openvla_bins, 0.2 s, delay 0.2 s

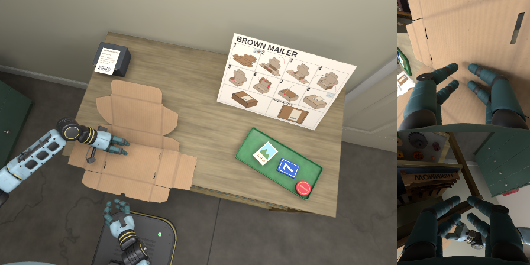R -328 283 989, -53 -58 62, -84 26 -47, 11, tips 19 -13 131, 19 14 131, -19 13 131, -19 -13 131. L -302 62 1017, 59 34 73, -78 1 63, 17, tips 18 15 130, 19 -17 131, -19 -17 131, -19 15 130. Base. Camera 1840, 0 -27 -96

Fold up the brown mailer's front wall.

124 121 114 126 129 128 25 128 128 128 128 128 128 128 128 128 128 128 128 128 128 128 128 128 128 45 128 128 128 128 128 128 128 128 128 128 130 129 128 128 128
